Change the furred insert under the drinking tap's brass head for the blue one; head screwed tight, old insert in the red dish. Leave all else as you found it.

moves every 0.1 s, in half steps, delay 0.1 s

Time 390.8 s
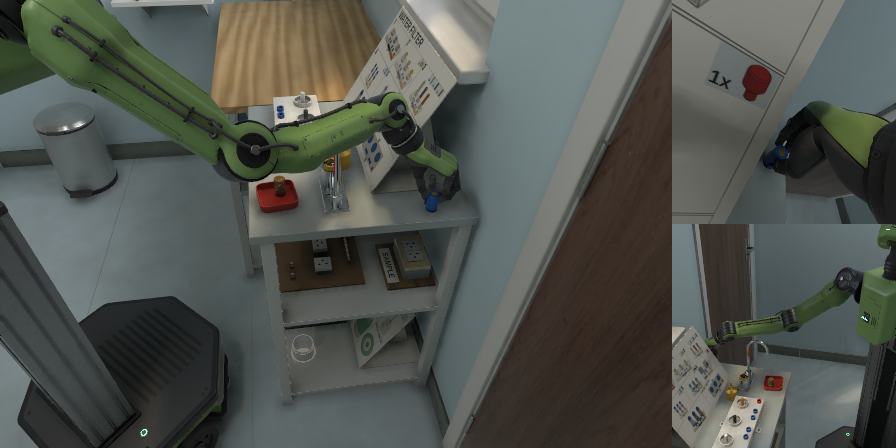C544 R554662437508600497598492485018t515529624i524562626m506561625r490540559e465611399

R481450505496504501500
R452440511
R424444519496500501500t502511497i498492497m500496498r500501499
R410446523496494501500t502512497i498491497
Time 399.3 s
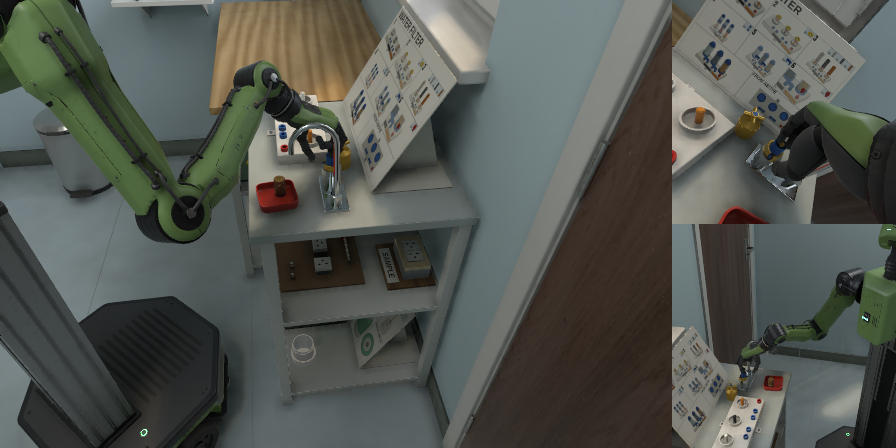C544 R494649456509600504595490531029t515525624i524569625m506568625r490540566e439628381

R503470510493498501500t500494500i500506500m500512502
R503456516489492499500t500496500m500502499
R507462528485482497500t500490500i501512501m500504498
R515476540483474498500t500490500i500511500
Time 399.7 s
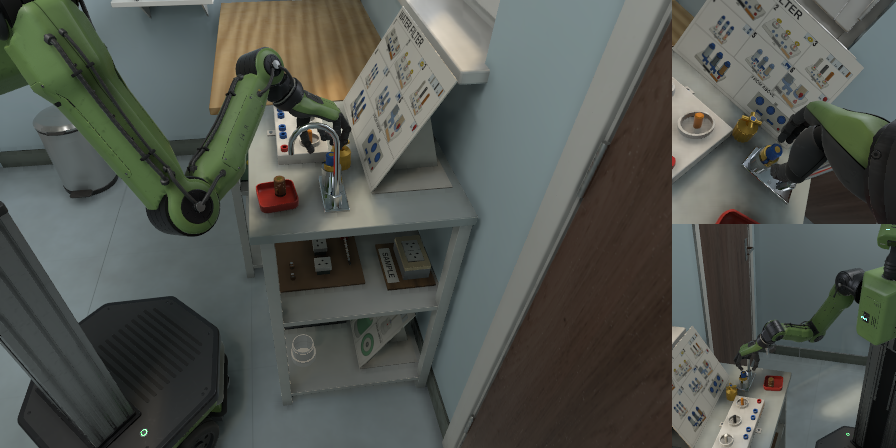C544 R494644457508600499594493532041t515520624i523572625m507580627r490540566e442628387

R521494550483470498500i500508500
R526508556485468497500
R527526558487468497500
R526538556487468497500
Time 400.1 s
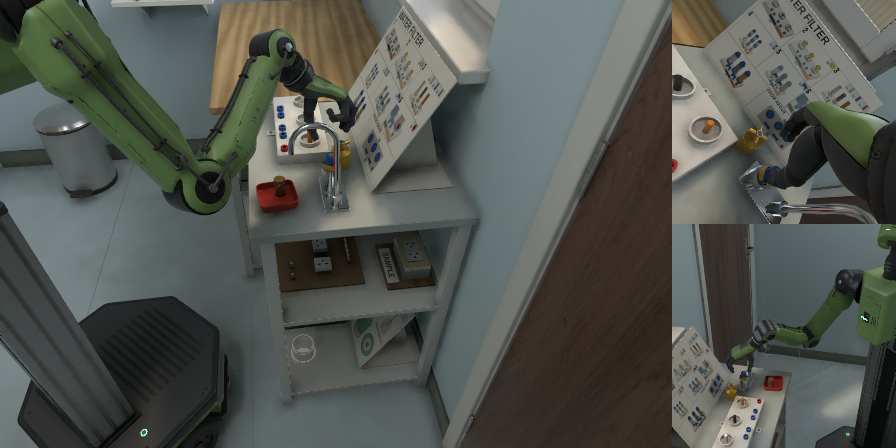C544 R499642467511599488585497552057t515511624i524583625m507583625r490540566e443628400

R524542548490472498500
R519536536493480498500
R510522518496488498500
R502508506
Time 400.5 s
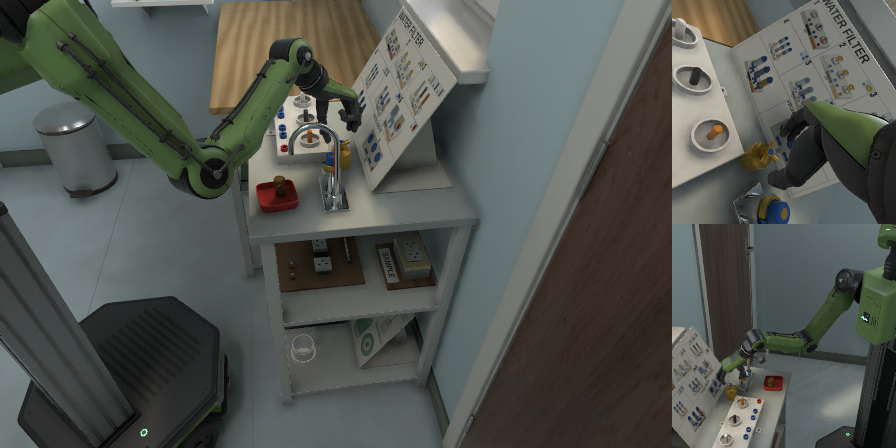C544 R504650477515597483573501568058t515510624i524583625m507583625r490540566e443628410

hold
hold
hold
hold
R500516500
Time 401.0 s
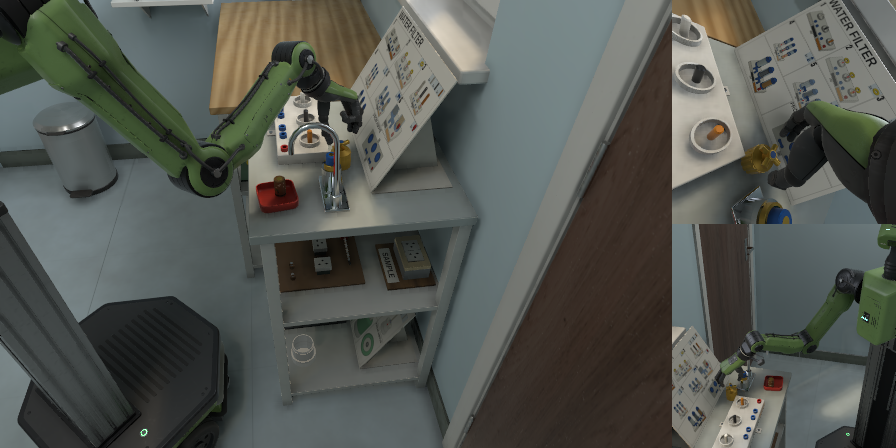C544 R504651478516597483572500570058t515510624i524583625m507583625r490540566e442628410

R500534500
R501546502501498502500
R501548502t500502500i500499500
R500542500t501507500i500497500m499497500r500500499
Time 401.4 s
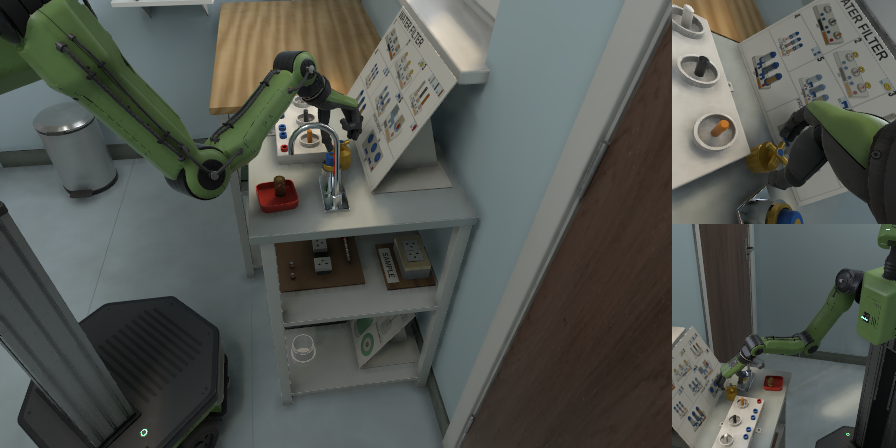C544 R505657478516597483571501570058t515510624i524583625m507583625r490540566e441628410

R500532500502498499500t500501500i500499500m499500500r500499500
R500516503m500499500r500499500
R498506501500500500500t500498500r500500501
Rr500501500
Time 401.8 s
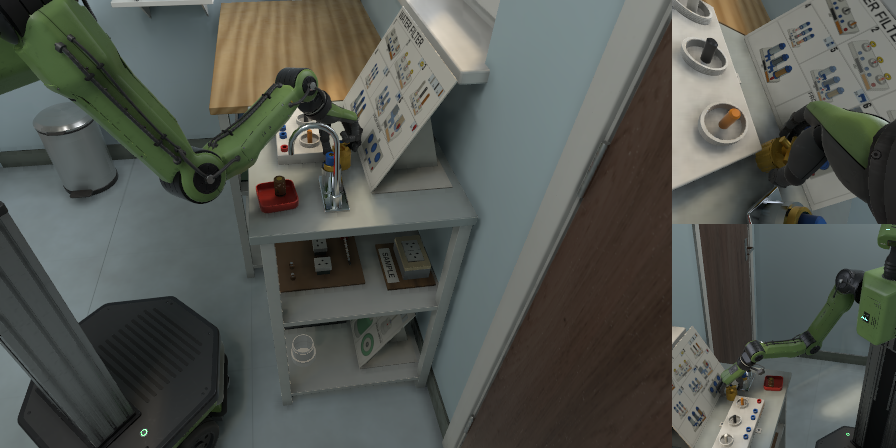C544 R505664478516597484570500571054t515513624i524581625m506582625r490540566e439629409

Rt500504500i500496500m500496500
Rt500505500i500495500m500495500
Rt500505500i500495500m500495500
Rt500499500i500495500m500495500
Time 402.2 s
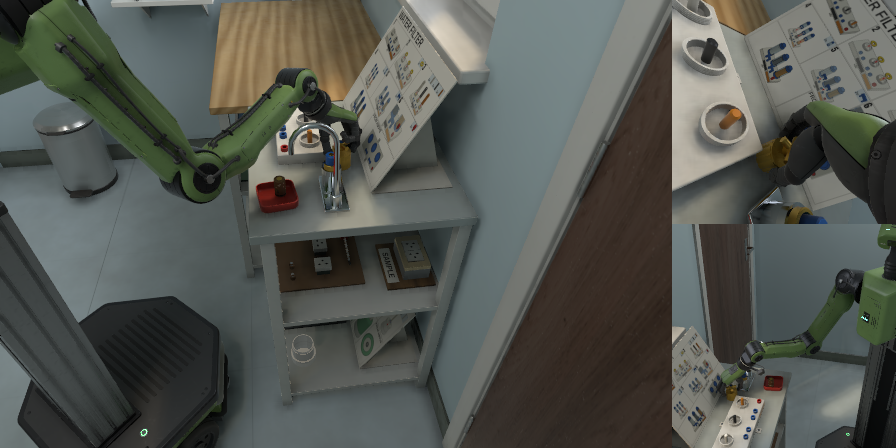C544 R504664478516598484570500571047t515515624i524577625m506578625r490541566e439629409

Rt500499500i500496500m500495500
Ri500501500m499500500
Rt501512499i500498500m500498499r500500499
Rt501522496i499492499m500493498r500500497
Rt502527494i499487498m500488496
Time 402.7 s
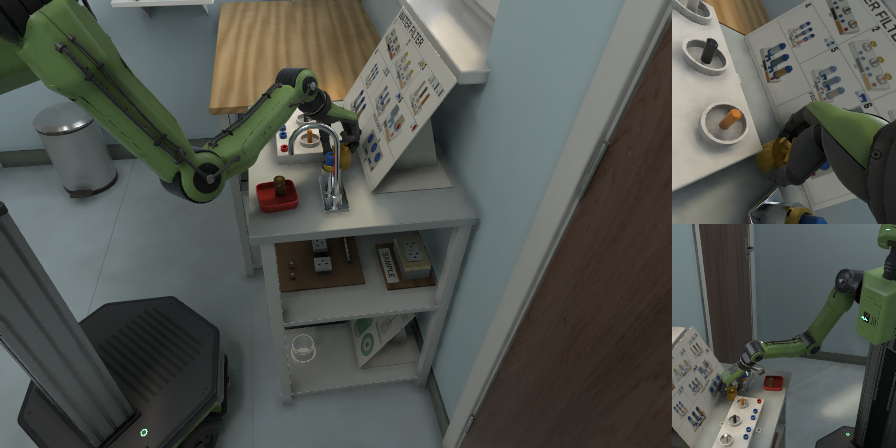C544 R504664478516598484570500571045t515516624i524575625m506575625r490541566e439629409

Rt501524494m500487496r500500497
Rt502525494i499485497m500485496r500500497
hold
Ri498486497m499486496r500500497
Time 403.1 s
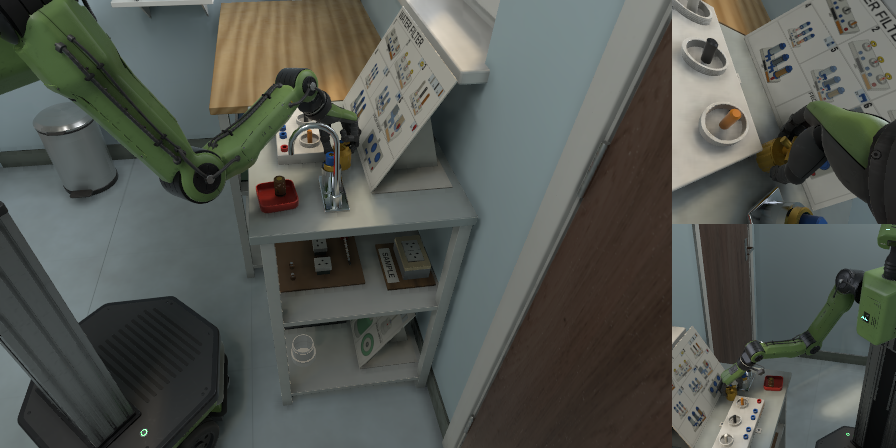C544 R505664478516598484570500571041t515518624i524574625m507574625r490541561e439629409

R500496500
R502476499500502500500t502526493i498487497r500501497
R503452495500506500500
R512432483500514500500
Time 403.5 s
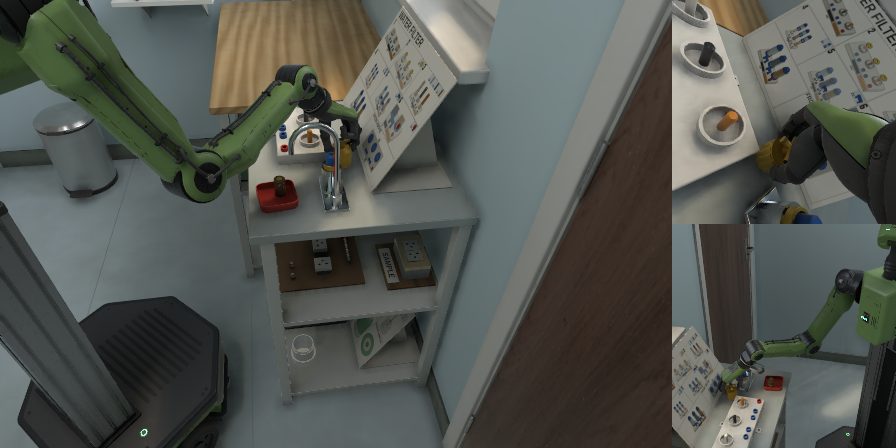C544 R505660478515597484571500570041t515518624i524574625m506574625r490541558e440629409

R518420469500520500500m500487496r500501498
R517416458500526500500
R508422450500528500500
R484448440498524501500
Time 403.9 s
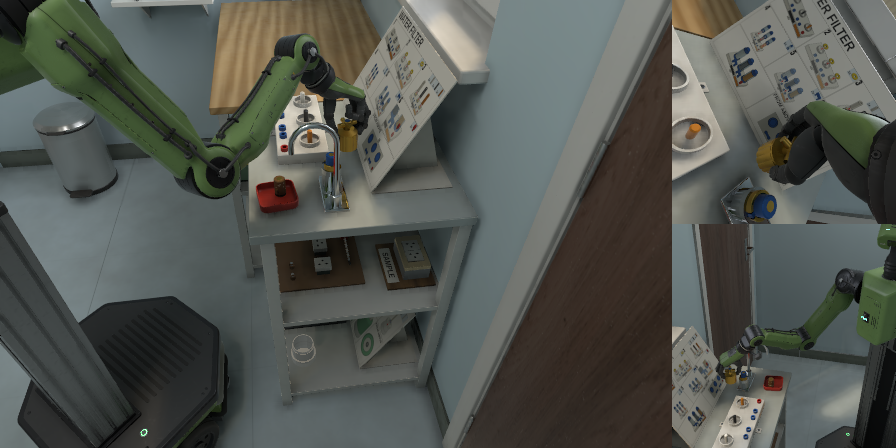C544 R508644470513598482582500558041t516518624i524574625m506574625r490542556e446626407

R462476438498518501500
R456498451500510500500
R465506467500504500500
R482506484
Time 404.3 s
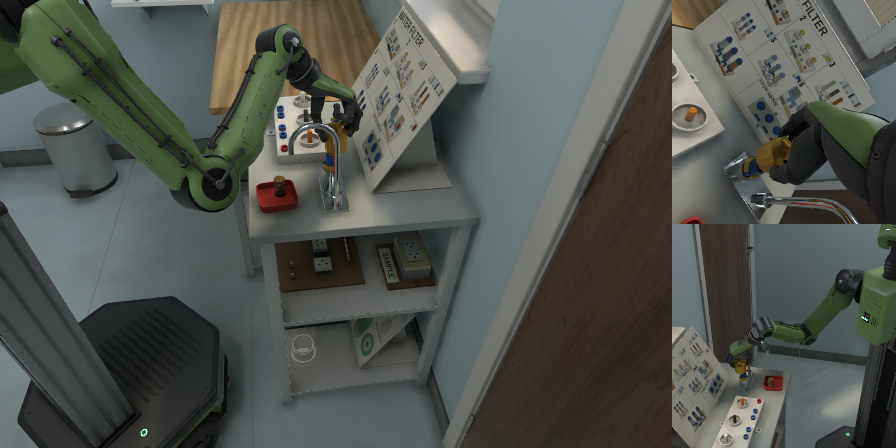C544 R501640459511598481588500548041t516518624i524574625m506574625r490542556e447626398

R495502497
hold
hold
hold
R500504500
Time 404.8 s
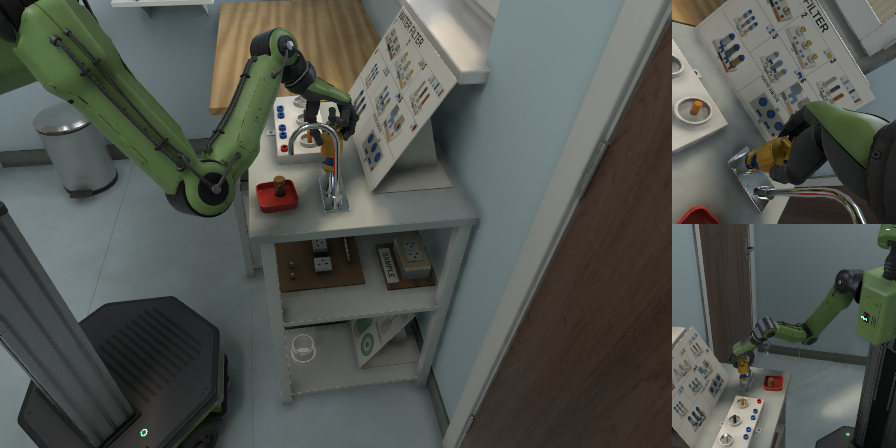C544 R499640458511598480588500548041t516518624i524574625m506574625r490542556e446626395

R500510500
R500512500
R498510501500498500500
R498508501
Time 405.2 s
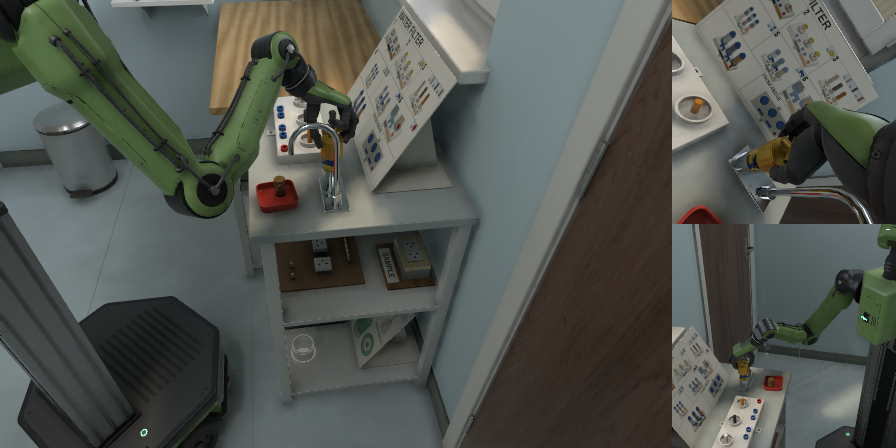C544 R499642458510598481588500548041t516518624i524574625m506574625r490542556e445627395

R497508500500498500500
R500510500
R500510500500498500500
R498510501
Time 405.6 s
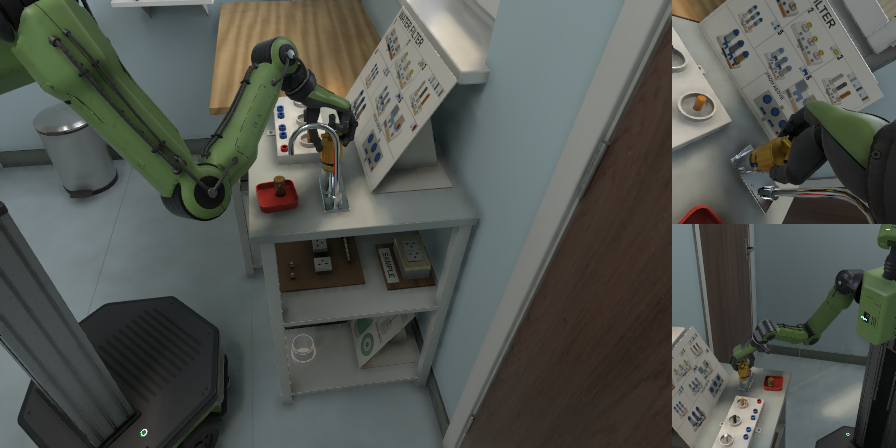C544 R499645458511598481587500550041t516518624i524574625m506574625r490542556e444627394

R497510500500498500500
R500510500
R500510500500498500500
R498510501
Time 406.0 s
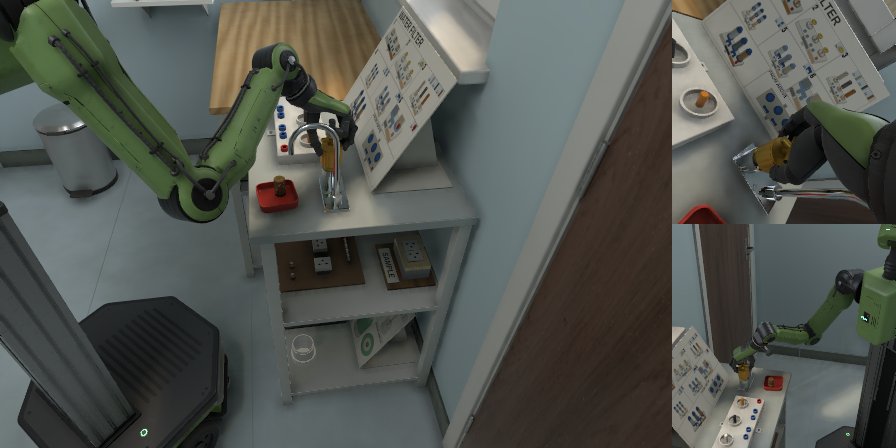C544 R499647458511598481586501551041t516518624i524574625m506574625r490542556e443628393

R498510501500498500500t501526494r500501500
R500510500500498500500
R499510498500498500500
R499514498500498500500
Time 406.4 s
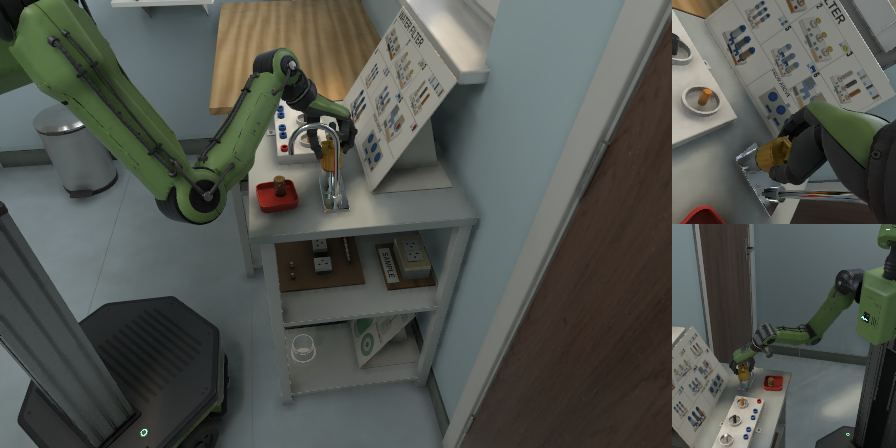C544 R499649458511598481586500552041t516518624i524574625m506573625r490543556e443628393

R500498500500500500500
hold
hold
hold
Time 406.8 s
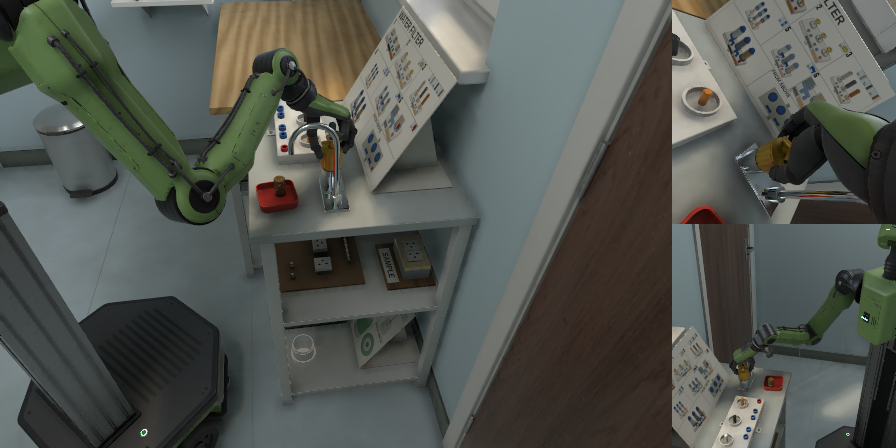C544 R499649458511598481585500552041t516517624i524573625m506573625r490543556e442628392

hold
hold
R500502497505510503500
R502504496509520505500
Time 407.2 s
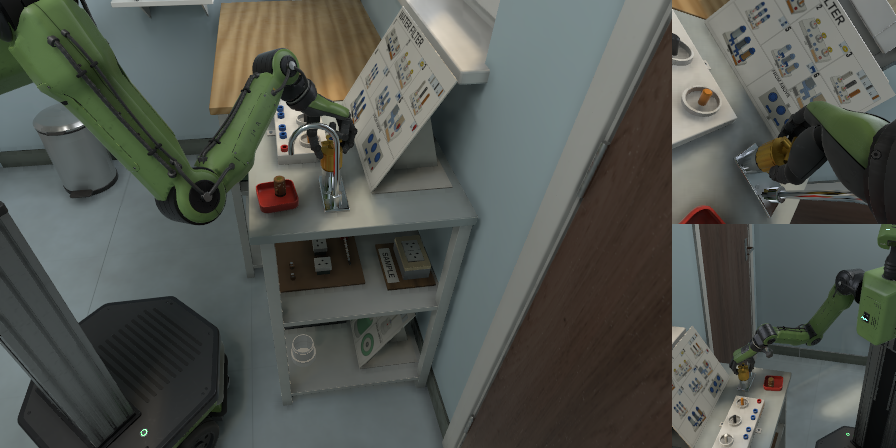C544 R499649458511598482586500551041t515517624i524574625m506573625r490543556e442628392

R502504496512524505500
R502504496514526507500
R502504496514526507500
R502504496512526505500
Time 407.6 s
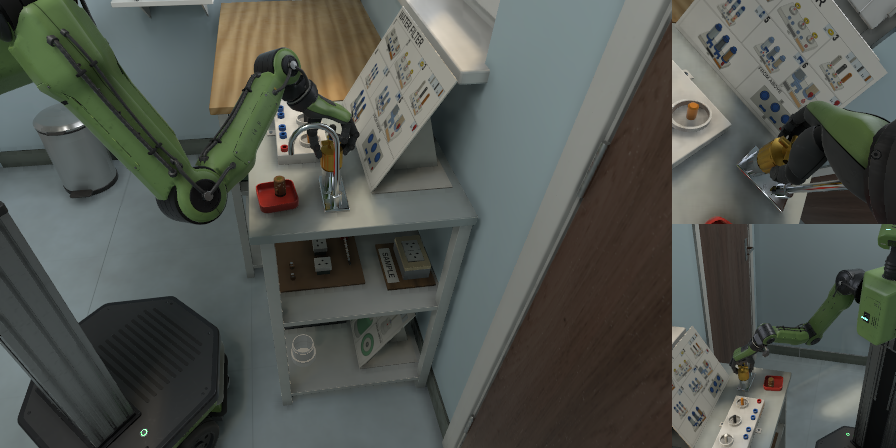C544 R499649458504599490594500535041t514518624i524573625m506573625r490543556e443628392

R501504494514526504500
R501504494514524504500
R500498497510516502500
R500492497
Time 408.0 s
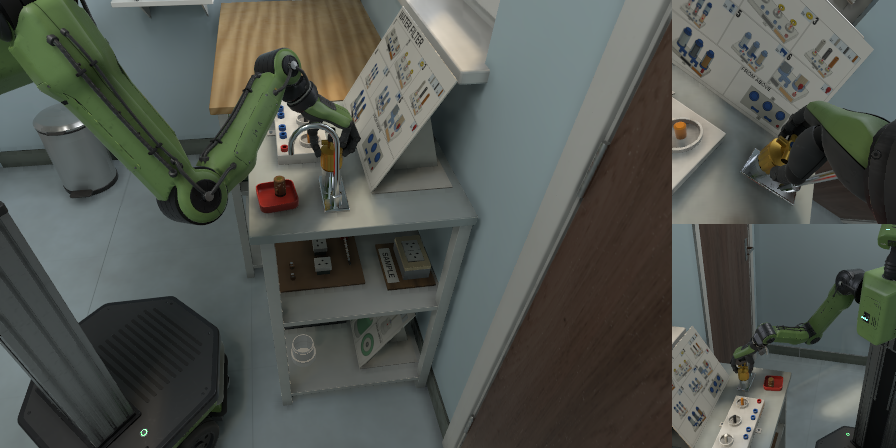C544 R499649458500600499598500518041t514518624i524573625m506573625r490543556e444627392

R499492498500502500500
hold
hold
R499498498
R499502498t501520496i499490498m500491498
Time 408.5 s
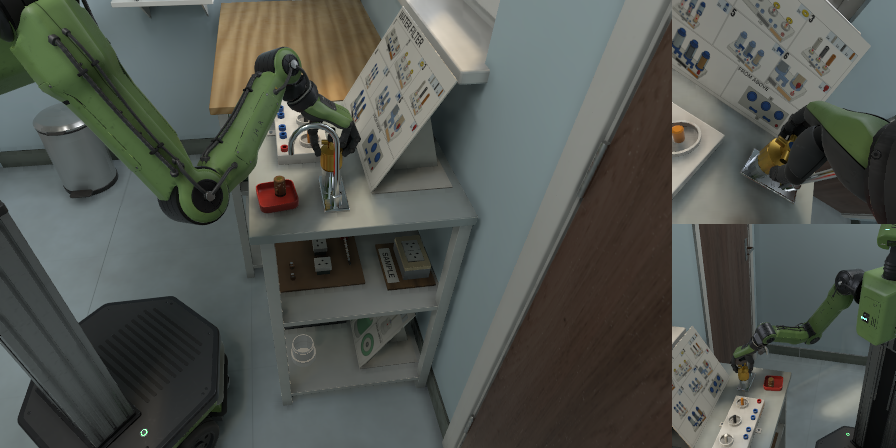C544 R499649458500600499599500517041t515517624i524573625m506573625r490543556e444627391

Rt500507499i500497499m500497499
Rt500499500i500501500m500501500
Rt500498500i499502500m500502500
Rt500497500i499503500m500503500
Rt499496500i500504500m500504500
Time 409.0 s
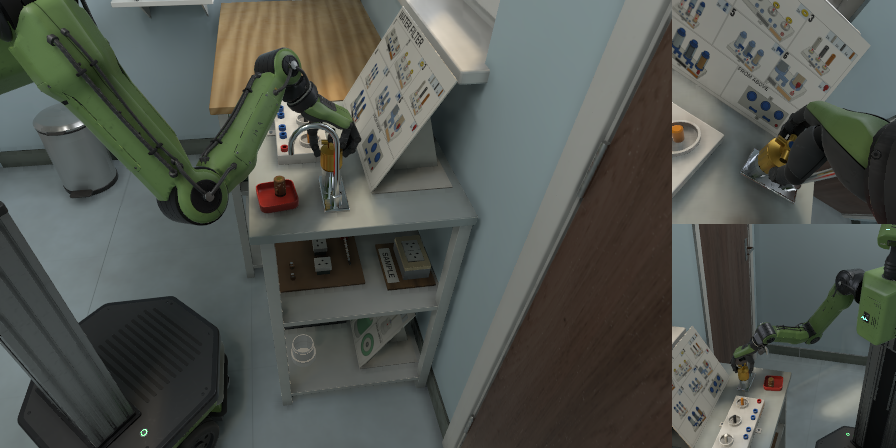C544 R499649457500600499599500517045t516515624i525575625m506575625r490543556e444627391

Rt499495500i500506500m500506500r500498504
Rt500497500r500497506
Rt500499500r500497507
Rr500499506
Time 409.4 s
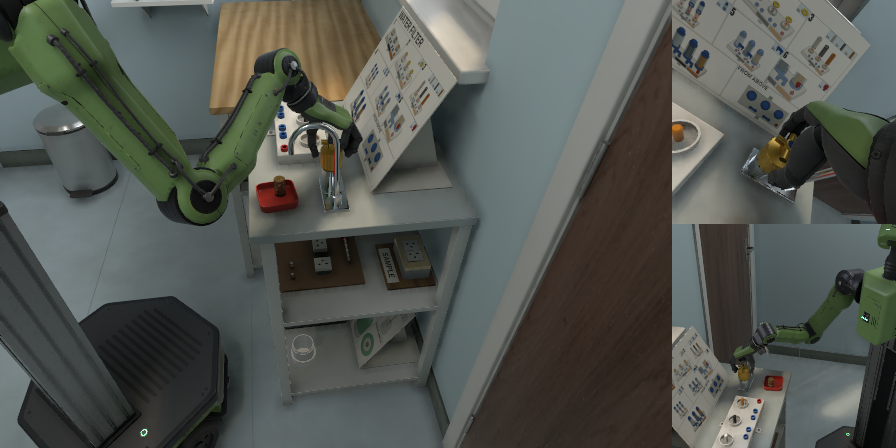C544 R499649457500600499599500517056t515511624i524581625m506581625r490541559e444627391

Rt500501500
hold
Rr500500501
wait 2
R500492500495492497500
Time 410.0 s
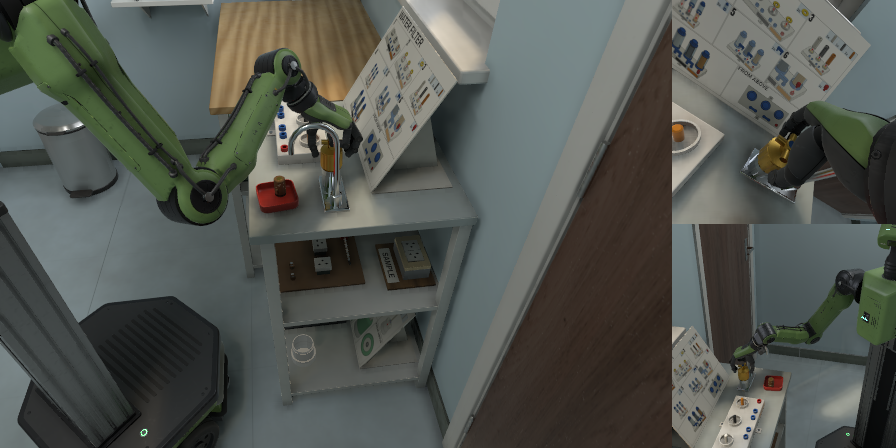C544 R499649457500600499599500517056t515511624i524582625m506582625r490540566e444627391

R502484499491484495500
R500482497488480495500
R500482497488480495500t500501500i500499500
R500484497488480495500m500499500
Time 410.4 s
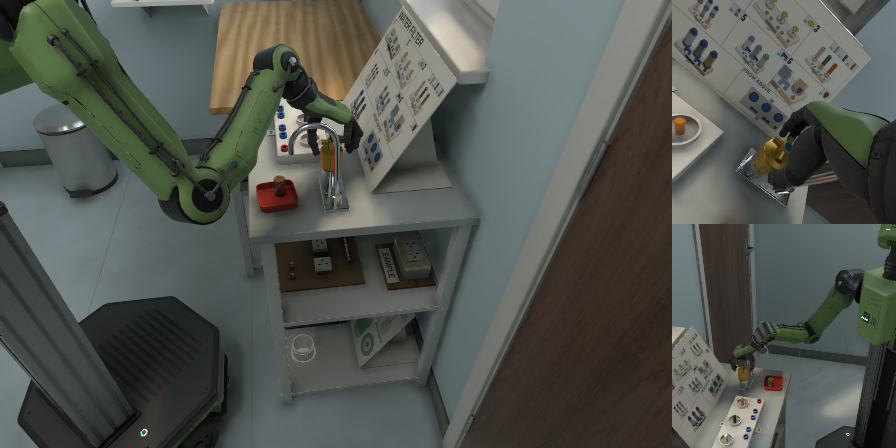C544 R500647457503600494596499526056t515511624i524582625m506582625r490540566e444627391

R502486499488482495500m500500501
R503486500488482495500t500507500i499497500m500497500
R504486502488482495500t500503500i500497500m500497500
R507492505489484496500t500507499i500496500m500496499
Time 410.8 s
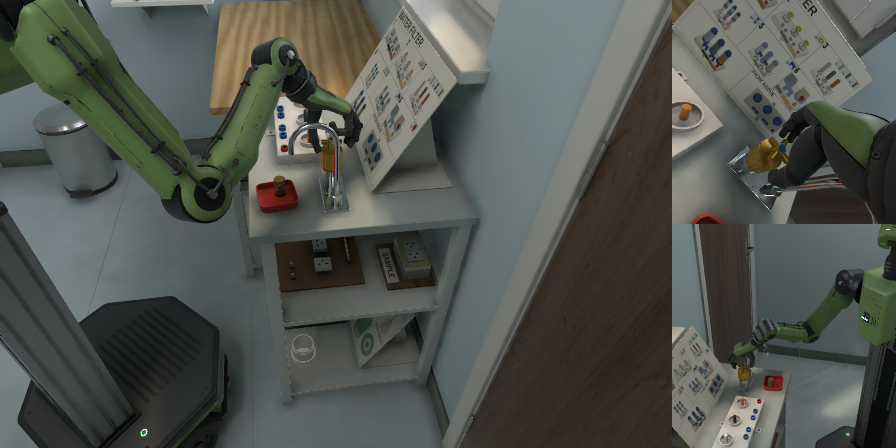C544 R500643456509599485592498540053t515513624i524581625m506581625r490540566e445626392

R508496509493488498500t500501500m500497500
R507500512497492500500t500506500i500497500m500497500
R503500513498496501500t500499500i500499500m500499500
R497500513498496501500
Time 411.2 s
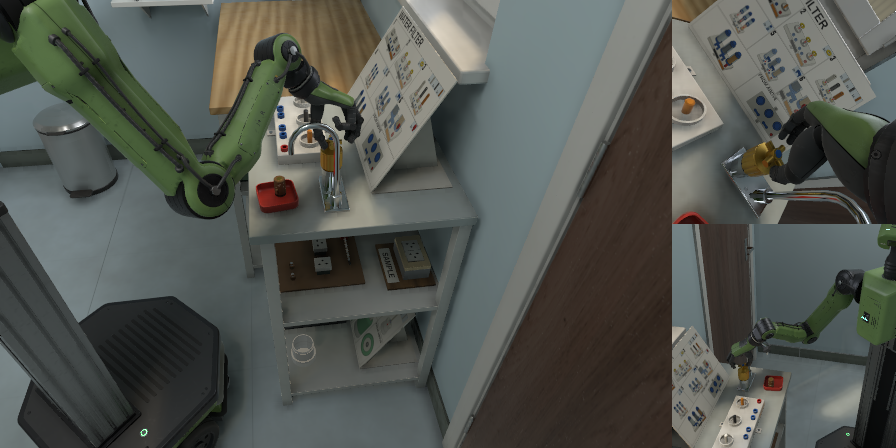C544 R502642458512597481588499548043t515519624i524577625m506577625r490540566e446626394

R492500515498492501500t500497500m500501500
R489502525498488501500
R493502532500488503500
R505500537500490503500
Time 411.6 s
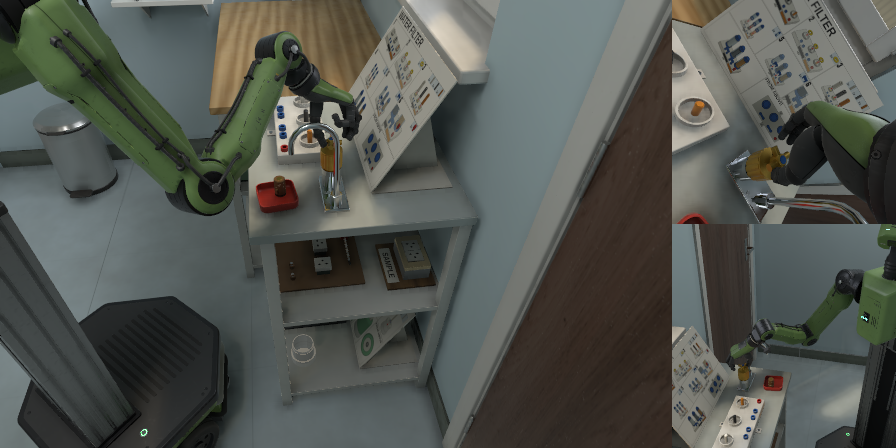C544 R501642461512597480584500554046t512516624i524576625m506577625r490540566e445627398

R521500537t504502500
R538500523502502499500
R548500502500510497500t503505500
R546500477502516496500t501507500
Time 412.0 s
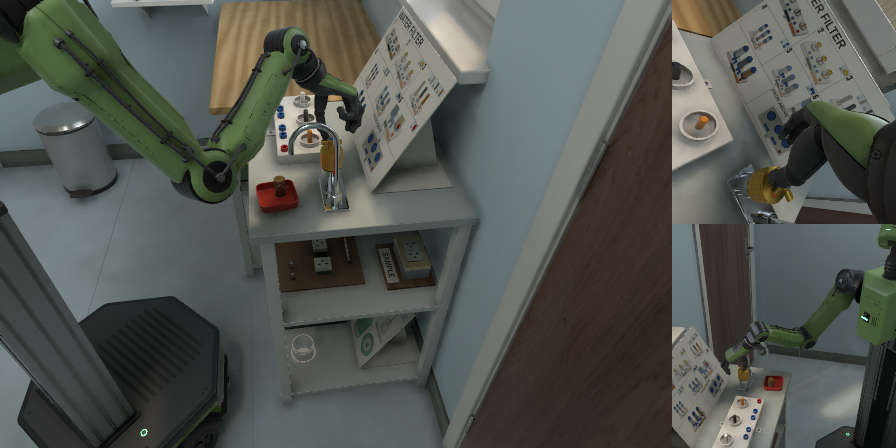C544 R504642468512597481582501557050t516512624i524576625m506577625r490540566e446626405

R535500458503520495500t499507500
R511502447502520496500t497506500
R488502448502516496500t495503500
R468502464502506499500t495500500
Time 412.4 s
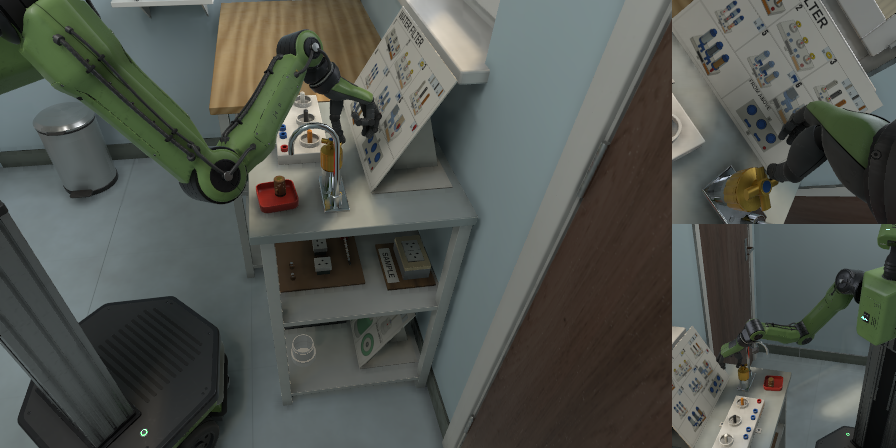C544 R511642461512597481589498545041t520520624i524576625m506577625r490540566e450624399

R453502484498496501500t495496500
R451502510497484503500t497493500
R457502533497478505500t499491500
R476502549497478505500t501492500
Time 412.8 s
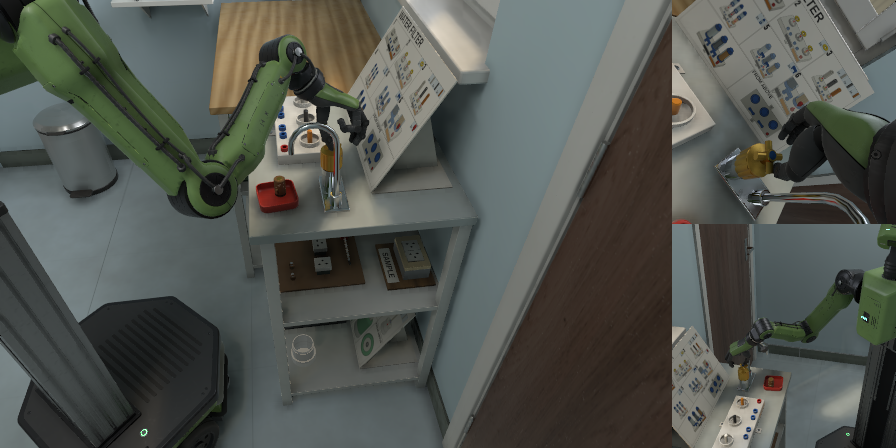C544 R503643457512597481588498547039t512523624i524576625m506577625r490540566e447626394

R498502554498482504500t503494500
R521502545t505497501
R540500529t506501501
R549500503503510497500t506505501
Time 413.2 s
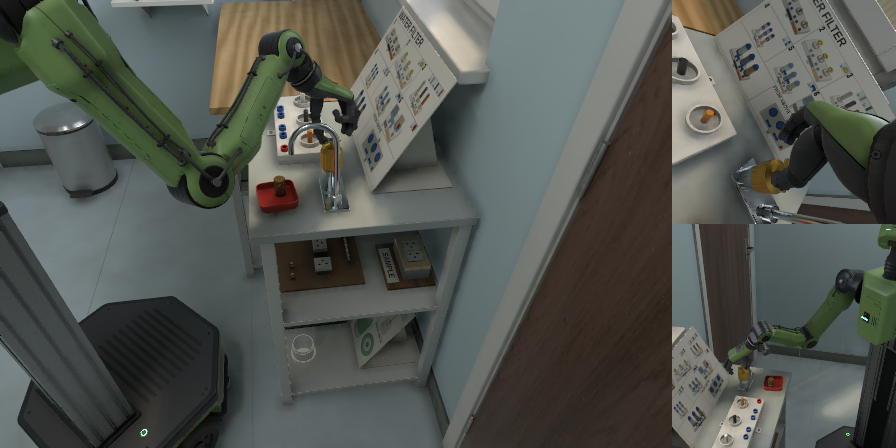C544 R502643466512597480582502558052t511510624i524576625m506577625r490540566e445627403

R547500479503516495500t503509500
R534500459503520495500t500510500
R516500448502520496500t497509499
R491500448500516497500t494505500
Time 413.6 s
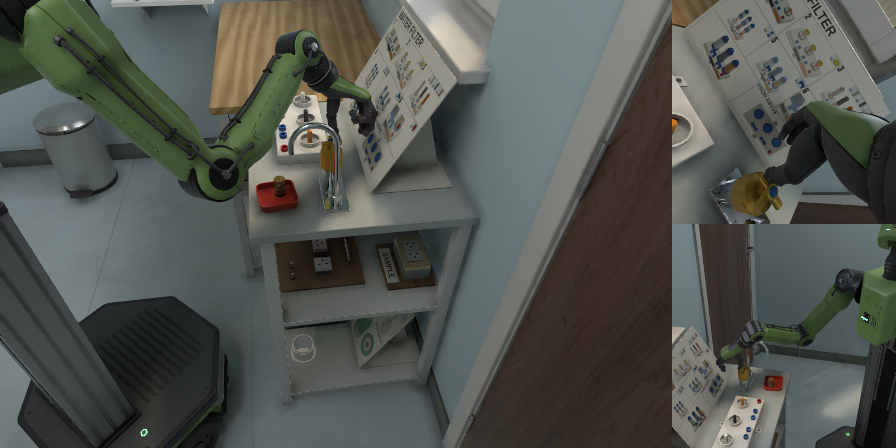C544 R510643464512597481587499549046t521515625i524576625m506577625r490540566e450624402

R470502457t493501500
R455502483500496500500t494497500
R450502508497486503500t496494500
R459502532497480505500t499492501
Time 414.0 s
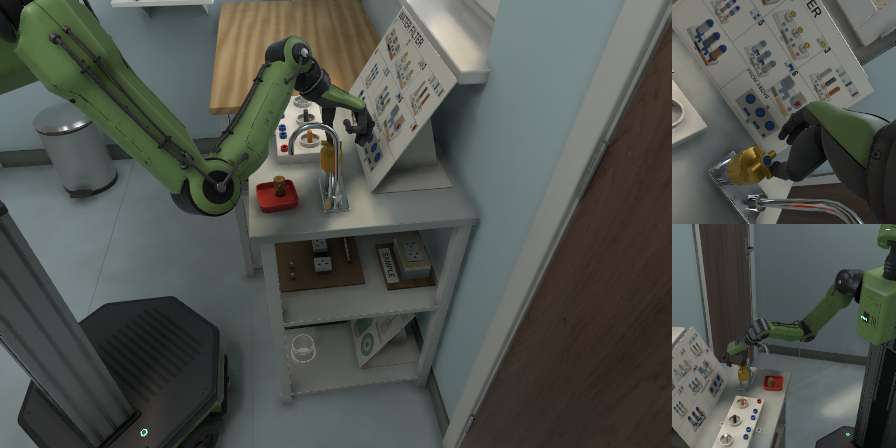C544 R506643456512597481590497544037t514525624i524576625m506577625r490540566e448625393

R474502547497478505500t501492501
R497502552498482504500t504493501
R518502547500488503500
R537500529502498499500t507501500
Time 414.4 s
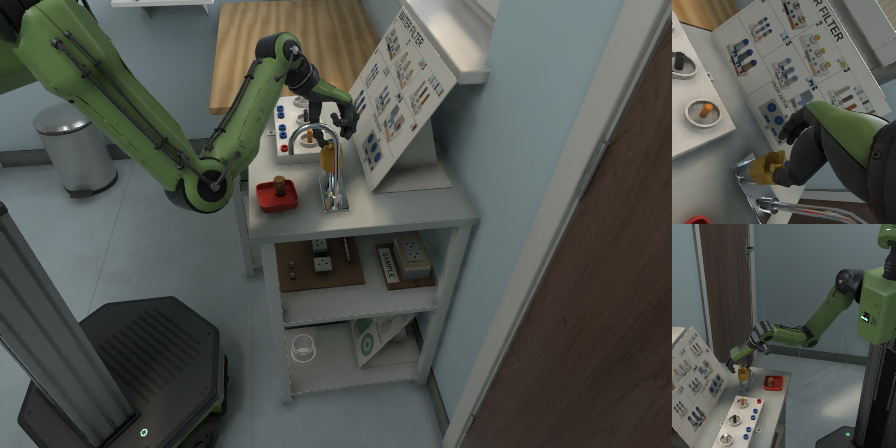C544 R500643464512597480583502556048t510513624i524576625m506577625r490540566e444627401

R549500506503508497500t506505500
R549500480503516497500t504507500
R538500461502520496500t500509500
R514500452503520495500t497508499
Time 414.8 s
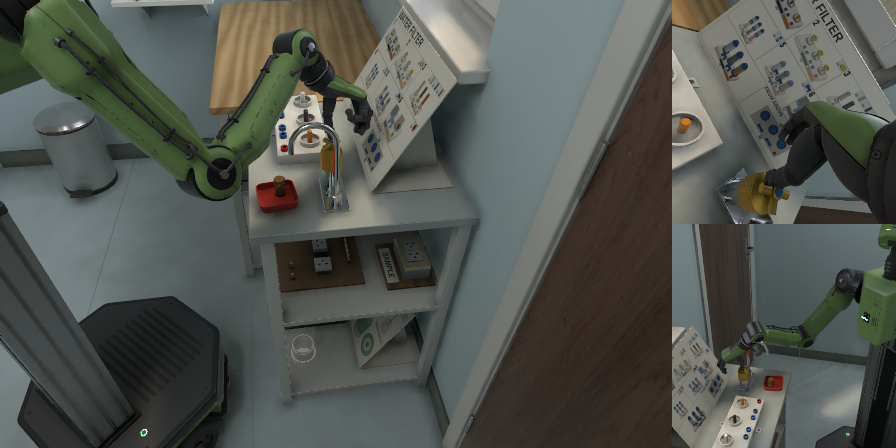C544 R510643465512597480586500551049t521513625i524576625m506577625r490540566e450624402

R492502450502516496500t494505499
R475502461t493502500
R469502479500500500500t494498500
R474502493498496501500t495495501
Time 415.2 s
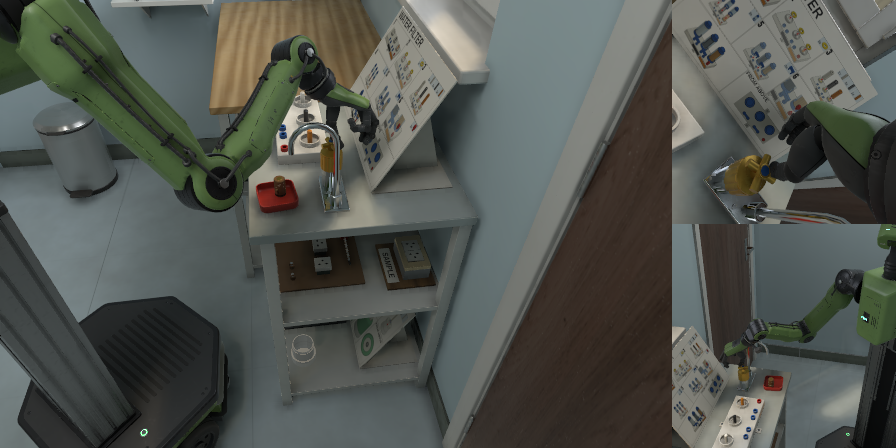C544 R508643457512597481590497543037t516524623i524576625m506577625r490540566e449625394

R480500501498496501500t497492501
R488500502t499491501
R494500499500498500500t501491501
Rt502492501
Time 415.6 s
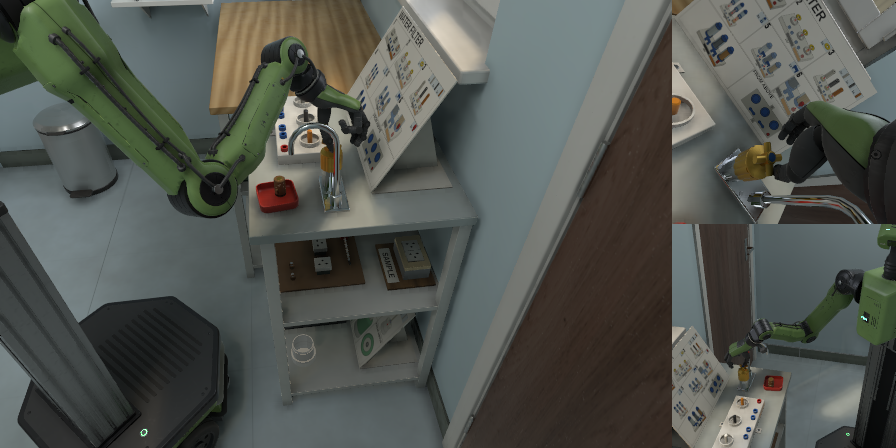C544 R505644457512597481589498545041t512521624i524576625m506577625r490540566e447625393

Rt503493501
Rt504495500
R500500497499500498500t504492500i500505500m500504500
R501500492499496496500t504492500
